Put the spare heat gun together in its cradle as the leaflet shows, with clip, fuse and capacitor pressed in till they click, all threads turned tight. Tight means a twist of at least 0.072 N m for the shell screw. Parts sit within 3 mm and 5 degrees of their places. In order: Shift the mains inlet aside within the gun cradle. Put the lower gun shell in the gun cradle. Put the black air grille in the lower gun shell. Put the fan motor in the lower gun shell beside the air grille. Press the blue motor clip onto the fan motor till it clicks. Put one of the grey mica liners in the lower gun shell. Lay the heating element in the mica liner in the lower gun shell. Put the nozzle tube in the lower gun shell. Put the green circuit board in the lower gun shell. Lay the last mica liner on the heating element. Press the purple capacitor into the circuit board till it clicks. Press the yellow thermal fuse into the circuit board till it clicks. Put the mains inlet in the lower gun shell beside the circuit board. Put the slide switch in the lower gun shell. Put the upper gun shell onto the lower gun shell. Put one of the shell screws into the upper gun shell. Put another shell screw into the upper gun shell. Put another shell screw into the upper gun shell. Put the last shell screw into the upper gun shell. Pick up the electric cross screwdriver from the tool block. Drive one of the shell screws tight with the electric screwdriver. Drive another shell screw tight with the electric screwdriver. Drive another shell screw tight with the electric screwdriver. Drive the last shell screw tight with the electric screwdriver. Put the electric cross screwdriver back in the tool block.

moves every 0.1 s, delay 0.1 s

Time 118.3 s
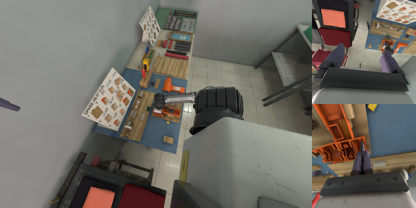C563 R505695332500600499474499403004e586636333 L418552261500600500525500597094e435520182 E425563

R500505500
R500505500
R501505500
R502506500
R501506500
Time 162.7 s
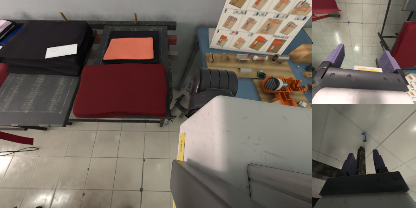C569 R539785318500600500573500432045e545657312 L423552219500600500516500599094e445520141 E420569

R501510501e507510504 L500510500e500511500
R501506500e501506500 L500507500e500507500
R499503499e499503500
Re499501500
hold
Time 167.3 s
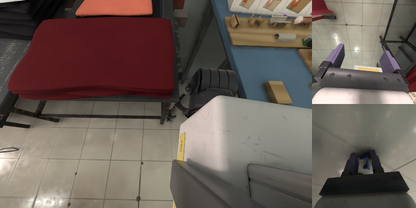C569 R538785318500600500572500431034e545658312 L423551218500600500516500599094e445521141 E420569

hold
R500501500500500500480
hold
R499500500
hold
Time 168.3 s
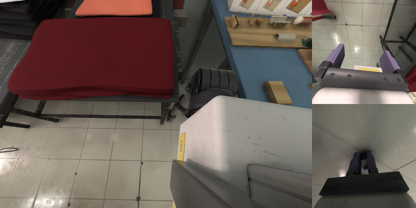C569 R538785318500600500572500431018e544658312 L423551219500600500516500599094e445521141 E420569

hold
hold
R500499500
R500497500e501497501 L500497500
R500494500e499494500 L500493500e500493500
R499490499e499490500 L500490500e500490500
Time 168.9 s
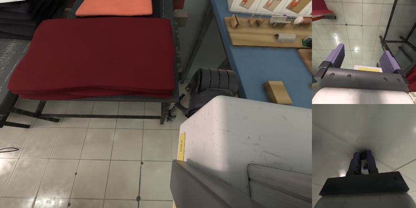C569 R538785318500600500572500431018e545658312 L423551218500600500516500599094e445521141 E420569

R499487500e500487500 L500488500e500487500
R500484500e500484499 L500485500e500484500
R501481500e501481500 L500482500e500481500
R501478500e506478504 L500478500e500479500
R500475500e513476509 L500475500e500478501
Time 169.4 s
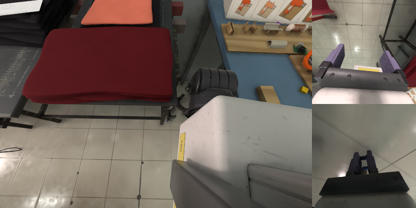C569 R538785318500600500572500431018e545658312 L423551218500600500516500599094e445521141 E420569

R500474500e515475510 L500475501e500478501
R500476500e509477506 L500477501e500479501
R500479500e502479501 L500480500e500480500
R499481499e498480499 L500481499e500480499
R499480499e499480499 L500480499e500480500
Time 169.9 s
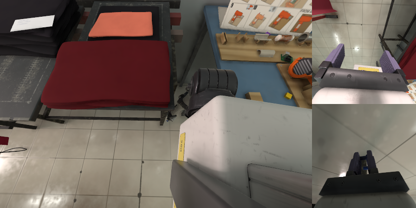C569 R538783318500600500572500431018e550656316 L423549219500600500516500599094e445520142 E420569

R500480499e500480499 L500480500e500480500
R501480500e498480498 L500481500e500480500
R501480500e498480499 L500480500e500479500
R499478500e501479501 L500478500e500479500
R499479500e499479500 L500480500e500479500
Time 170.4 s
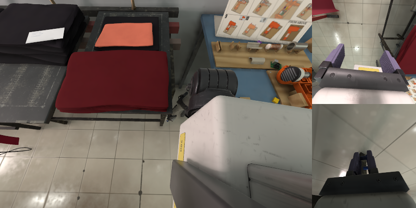C569 R538784318500600500572500431018e549657315 L423549218500600500516500599094e445520142 E420569

R500479500e499479500 L500480500e500479500
R500478500e503478501 L500478500e500479500
R501479500e502479501 L500478500e500479500
R501480500e499480500 L500480500e500480500
R500481500e498480499 L500481500e500480500
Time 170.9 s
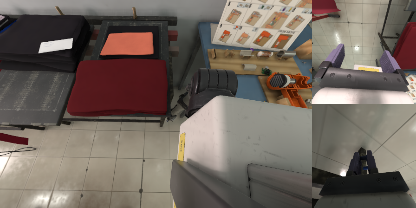C569 R538783318500600500572500431018e550656316 L423549218500600500516500599094e445520142 E420569

R499480500e499480499 L500480500e500480500
R499480500e499480499 L500480500e500480500
R500478500e502479501 L500479500e500479500
R500479500e500479500 L500479500e500479500
R501480500e498480499 L500480500e500480500
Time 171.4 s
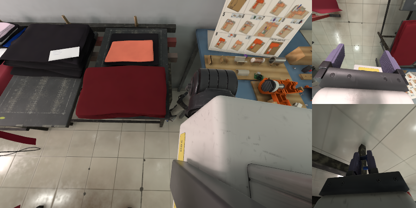C569 R538783318500600500572500431018e550656316 L423549218500600500516500599094e445520142 E420569

R500479500e500479500 L500479500e500479500
R499479500e499479499 L500479500e500479500
R500479500e499479500 L500479500e500479500
R500479500e502479501 L500479500e500479500
R500480500e500480500 L500480500e500480500
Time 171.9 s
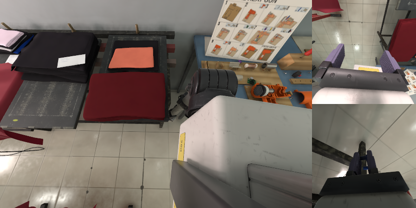C569 R538784318500600500572500431018e549657315 L423549219500600500516500599094e445520142 E420569

R501480500e500480500 L500480500e500480500
R500479500e501480500 L500480500e500480500
R500479500e499479500 L500480500e500479500
R500479500e499479500 L500479500e500478500
R499479500e501479500 L500478500e500479500
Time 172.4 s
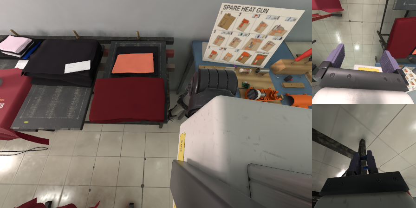C569 R538784318500600500572500431018e549656315 L423550219500600500516500599094e445520142 E420569

R500479500e501479500 L500479500e500479500
R501480500e498480499 L500481500e500480500
R500479500e499479500 L500479500e500479500
R499479500e499479500 L500479500e500479500
R500480500e498480499 L500479500e500479500
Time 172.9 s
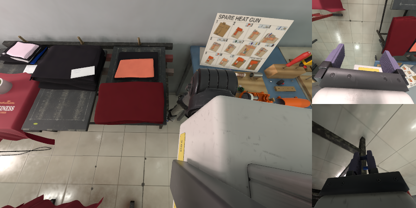C569 R538784318500600500572500431018e549657315 L423550218500600500516500599094e445520142 E420569

R500482500e495481496 L500482500e500480500
R500484500e487483492 L500484500e499482499
R500487500e485486490 L500487500e499485499
R499491500e492491494 L499491500e500489500
R500495500e499495499 L500494500e500494500
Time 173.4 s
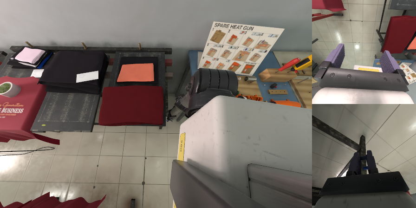C569 R538785318500600500572500431018e545658312 L423551219500600500516500599094e445521141 E420569

Re501498501
R501499501
hold
hold
hold
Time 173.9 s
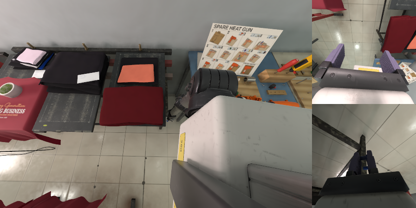C569 R538785318500600500572500431018e545658312 L423551219500600500516500599094e445521141 E420569

R500499500e498499499 L500499500
R500495500e498495499 L500495500e500494500
R500489500e499489499 L500489500e500488500
R500482500e501482500 L500482500e500482500
R500477500e507477505 L500477500e500479500
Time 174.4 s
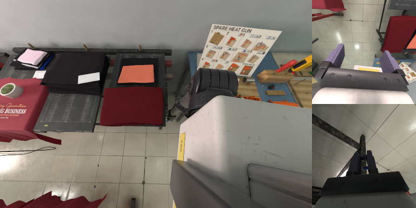C569 R538785318500600500572500431018e545658312 L423551219500600500516500599094e445521141 E420569

R500473500e517474512 L500474500e501477501
R500474500e516475510 L500475500e501477501
R500479500e504479502 L500479500e500480500
R499481499e499480499 L499481500e499481500
R499480499e500480500 L499480500e500480500
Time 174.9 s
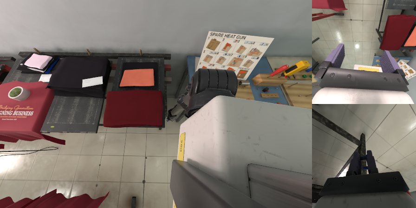C569 R538784318500600500572500431018e549656315 L423549219500600500516500599094e445520142 E420569

R501479500e502479501 L500479500e500479500
R501480501e499480499 L501481500e500480500
R499480500e497480499 L500481500e500480500
R499479499e500479501 L500479500e500479500
R500479500e501479500 L500479500e500480500
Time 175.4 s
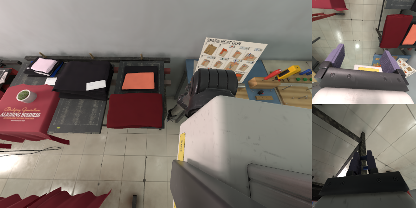C569 R538784318500600500572500431018e549657315 L423550219500600500516500599094e445520142 E420569

R501480500e500480499 L500479500e500480500
R500481499e498480499 L500480500e500480500
R499480500e500480500 L500480500e500480500
R500480501e498480499 L500481500e500480500
R501484501e487483492 L500485500e499481499
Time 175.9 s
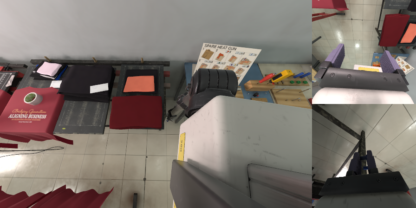C569 R538784318500600500572500431018e549657315 L423549219500600500516500599094e445520142 E420569

R499490499e482489488 L500491500e499487499
Re490496493
L500499500
hold
hold
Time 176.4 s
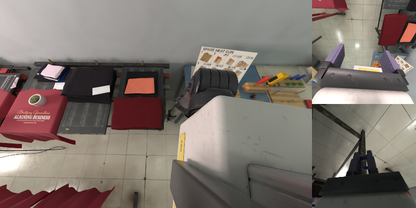C569 R538785318500600500572500431018e544658312 L423552219500600500516500599094e445521141 E420569

hold
R503496499499495500500
R505491500500489500500
R506487501500486500500
R504486500500484500500
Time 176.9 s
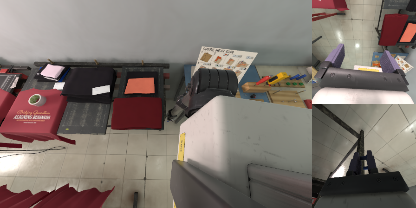C569 R539784317500600500578500437018e550656316 L423551219500600500516500599094e445521141 E420569

R504486499500483500500
R505486499500484500500
R506486499500484500500
R505486499500483501500
R506486499499484500500
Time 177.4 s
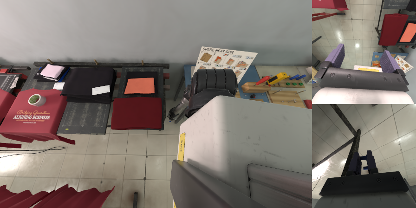C569 R541776317500600500593500463018e560651326 L423551219500600500516500599094e445521141 E420569

R506486499499484500500
R505485500500484500500
R506483499500484500500
R504475499500488500500
R502466501500493500500
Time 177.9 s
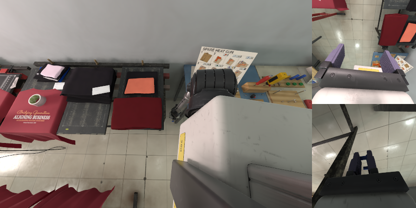C569 R544767317500600500600500494018e565644336 L423551219500600500516500599094e445521141 E420569

R501459502
R500456501
R500456501
R499456501
R499456501
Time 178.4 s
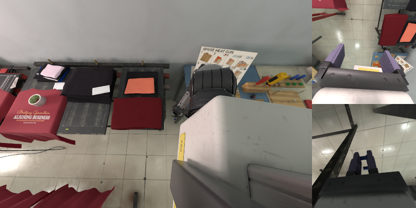C569 R545745317500600500600500500018e572630351 L423551219500600500516500599094e445521141 E420569

R500456501
R500456501
R500456501
R499456501
R499456502
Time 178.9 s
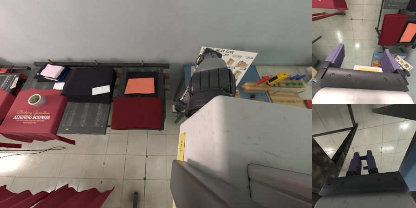C569 R545721318500600500600500500018e574613363 L423551219500600500516500599094e445521141 E420569

R500456502
R500456502
R500455505
R500454510
R499457515
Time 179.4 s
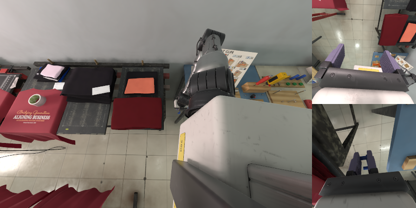C569 R545696319500600500600500500018e568594374 L423551219500600500516500599094e445521141 E420569

R499462519
R500470517
R500479512
R500488507
R500493504
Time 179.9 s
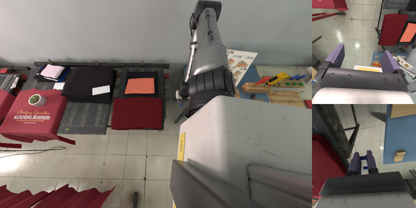C569 R545677327500600500600500500018e552571382 L423551219500600500516500599094e445521141 E420569

R500497502
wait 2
R500500500
hold
B500500499
B500499495
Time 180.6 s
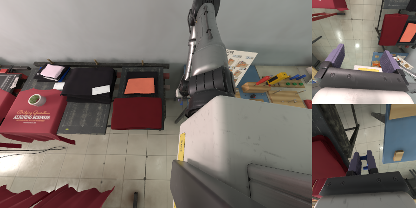C569 R545676328500600500600500500018e549568382 L423551219500600500516500599094e445521141 E420569

B501498488
B501497480
B500497472
B501496465
B501494458
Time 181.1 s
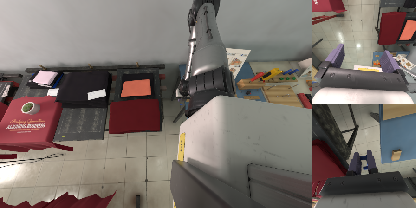C569 R545676328500600500600500500018e547568382 L423551219500600500516500599094e446521140 E420569

B501493452
B503492446
B503492441
B503491435
B504490430
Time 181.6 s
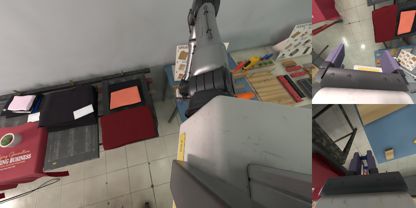C569 R545676328500600500600500500018e546568382 L423551219500600500516500599094e447521139 E420569

B506489426
B507489423
B507488420
B508488419
B509489418
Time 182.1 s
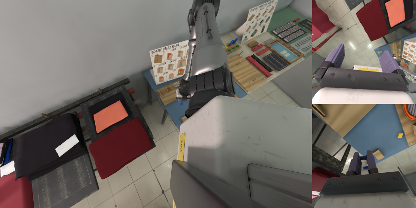C569 R545676328500600500600500500018e545568382 L423551219500600500516500599094e448521138 E420569

B509490417
B510491417
B511491418
B511492419
B511493422
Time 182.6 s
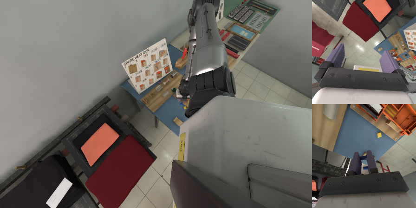C569 R545676328500600500600500500018e545568382 L423551219500600500516500599094e448521138 E420569

B511494425
B511495429
B510496433
B509497438
B508497444
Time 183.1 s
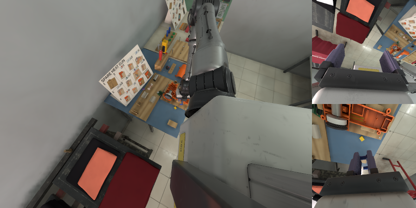C569 R545676328500600500600500500018e546568382 L423551219500600500516500599094e447521139 E420569

B507498450
B507499456
B506499463
B504499469
B503500476
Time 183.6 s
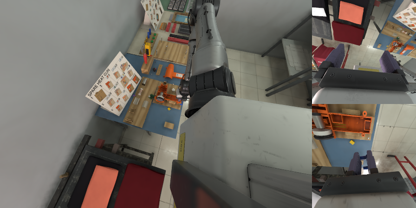C569 R545676328500600500600500500018e548568382 L423551219500600500516500599094e446521140 E420569

B502500484
B501500493
hold
hold
hold
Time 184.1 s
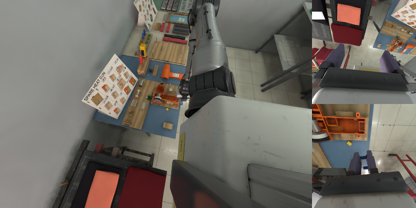C569 R545676328500600500600500500018e549568382 L423551219500600500516500599094e445521142 E420569

R498501501
R490506504
R480512507
R471518500
R466522489
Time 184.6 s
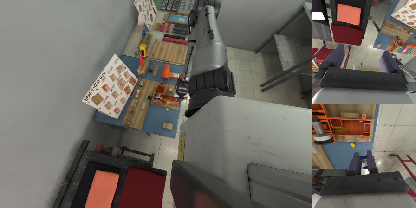C569 R539679330500600500600500500018e550570382 L423551219500600500516500599094e445521141 E420569

R466523477
R466522471
R464524474
R462525480
R460526483
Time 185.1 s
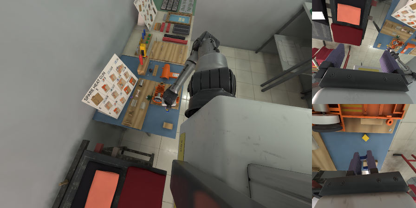C569 R520692318500600500600500500018e565601373 L423551219500600500516500599094e445521141 E420569

R460526483
R461525484
R462524485
R467521487
R474518489
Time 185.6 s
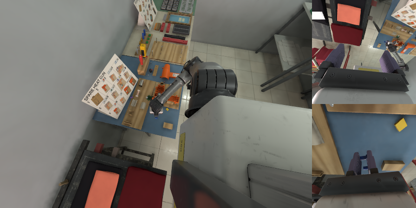C569 R498706309500600500600500500018e558627358 L423551219500600500516500599094e445521141 E420569

R484514494
R492512497
R498508499
R500505500
R500502500
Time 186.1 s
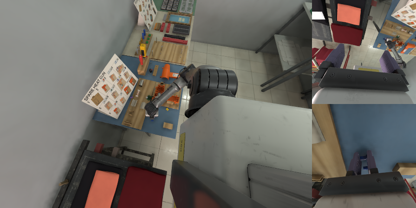C569 R492713306500600500600500500018e552635352 L423551219500600500516500599094e445521141 E420569

R500501500
hold
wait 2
R500502500
R500503500500499501500
R500503499
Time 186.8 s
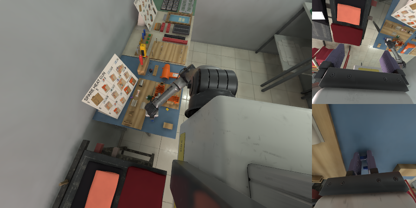C569 R492714306500600500600500500018e552636351 L423551219500600500516500599094e445521141 E420569

R500503500
R500503500
R500503500
hold
hold
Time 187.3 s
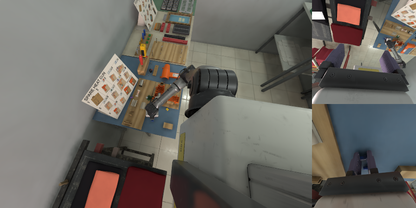C569 R492715306499600500600501501018e552636351 L423551219500600500516500599094e445521141 E420569

R500500500
hold
hold
hold
R500500500500500500511
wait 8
R499500500
hold
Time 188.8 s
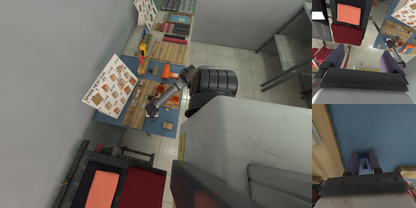C569 R492715306499600500600501501029e552636351 L423551219500600500516500599094e445521141 E420569

hold
hold
R500486500500499500500
R500474500501497502540
R499478500502487509540
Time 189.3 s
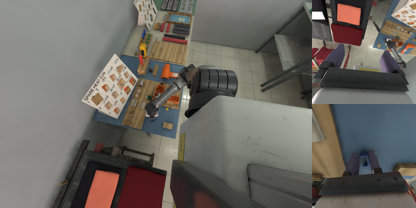C569 R492711306499600500600501502029e552635352 L423551219500600500516500599094e445521141 E420569

R499489498503477515540
R499495496505472517540
R499497497507472518536
R498497497508473518500
R499497497510473518500
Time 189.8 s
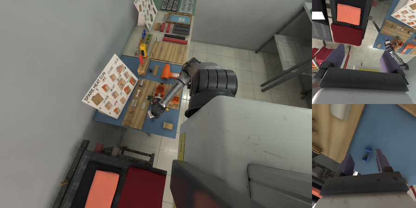C569 R491706305470595502585526545063e556629358 L423551219500600500516500599094e445521141 E420569

R499497497512473518500
R499497497513474518500
R499497497515476518500
R499496497517477519500
R500496496519479519500
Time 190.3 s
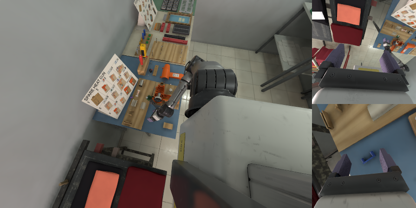C569 R491704303439579501542531585076e560626359 L423551219500600500516500599094e445521141 E420569

R499496497520480518500
R499495497519483516500
R499496498517486514500
R500497498513490511500
R500498499509493508500
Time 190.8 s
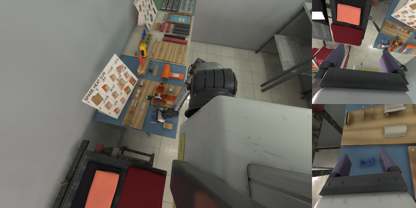C569 R490702301418557501505506600076e565627356 L423551219500600500516500599094e445521141 E420569

R500499500505496505500
R500499500502498502500
hold
R499500500
hold
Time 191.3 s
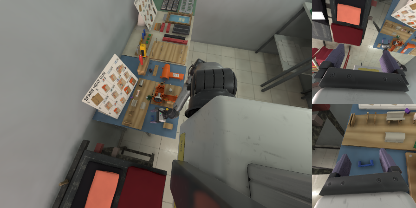C569 R490701301414551500499499600076e566628355 L423551219500600500516500599094e445521141 E420569

hold
R500509499501499500486
R499516498
R499517498
R500514499
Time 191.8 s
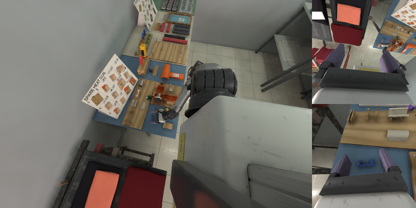C569 R490706300414551499498498600074e565630354 L423551219500600500516500599094e445521141 E420569

R500511500
R500509500
R500507501
R501505500
R500503500
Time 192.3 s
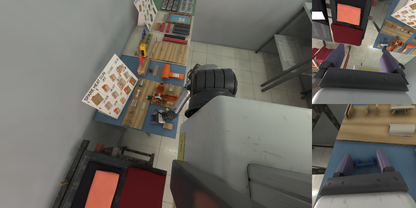C569 R490711301414551499498498600062e565633351 L423551219500600500516500599094e445521141 E420569

hold
hold
R500500500500500500460
R500500500500500501460
R500500500500500500460
R501500500500500500460
